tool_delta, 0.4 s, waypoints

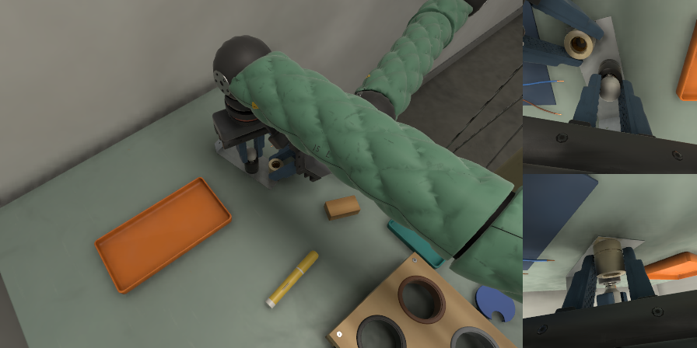R 22 563 352, -68 73 2, -3 0 -100, 30. L -28 527 363, 0 100 0, -91 0 -42, 21. Camera 586, -1 86 51, 100 1 0

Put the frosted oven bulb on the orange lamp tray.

R501500500500500500470 L499500500500500401494
